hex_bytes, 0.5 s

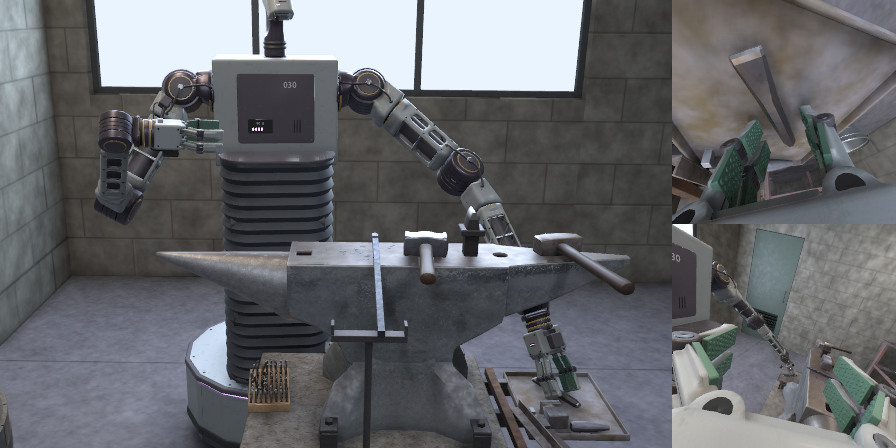R -261 290 1636, 97 7 22, 22 2 -97, 112. L 564 899 1586, 29 82 -50, 87 -1 49, 51. Camera 1310, 0 29 96, 100 -1 0

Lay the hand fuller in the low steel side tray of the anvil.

7FD7FD8038008008000027D28017738008008008D2
